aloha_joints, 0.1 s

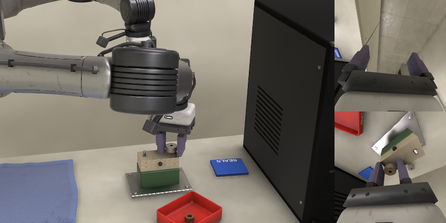R joints 97 38 -112 113 88 -71 13, 466 -153 94, 0 0 -100, -88 47 0, 34. L joints 90 45 -92 118 89 -88 73, 450 175 161, 0 0 -100, 0 100 0, 94. Torso joints 387. Camera 223 -1149 650, 21 89 -42, 97 -22 1
[1.574, 0.788, -1.610, 2.067, 1.553, -1.536, 1.281, 1.00, 1.694, 0.660, -1.961, 1.971, 1.538, -1.242, 0.219, 0.36, 0.387]

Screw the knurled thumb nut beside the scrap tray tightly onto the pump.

[1.573, 0.788, -1.610, 2.067, 1.553, -1.536, 1.281, 1.00, 1.703, 0.656, -1.973, 1.970, 1.543, -1.232, -0.262, 0.36, 0.388]
